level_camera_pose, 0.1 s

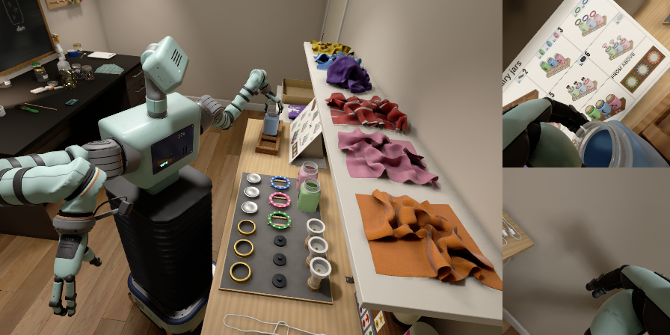R -283 530 293, 0 100 0, -9 0 -100, 81, tips 13 -10 103, 18 89 104, 3 90 105. L 169 685 1411, 0 100 0, -99 0 15, 59, tips 13 -3 105, 20 -74 106, 6 -74 105. Base. Camera 852, 4 61 79, 100 -7 0
R429633323500600500491500400081t500500500i500500500m500500500 L542671603500600500401500515059t500500500i500500500m500500500 B500500500

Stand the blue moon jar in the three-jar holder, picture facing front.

L542671603500600500401500515044t501475498i499512500m500514498
